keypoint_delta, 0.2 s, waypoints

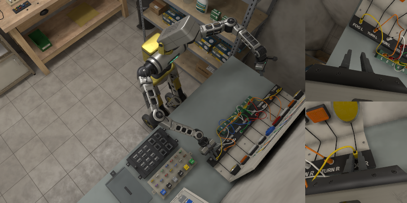R 343 1567 356, 59 54 -60, -71 0 -70, 12. L 723 1456 936, 36 91 -20, -49 0 -87, 28. Base. Camera 2469, -4 89 44, 100 5 0

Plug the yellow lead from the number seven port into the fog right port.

R501521499490506493507506510 L501501498500501501500501501 B500500500
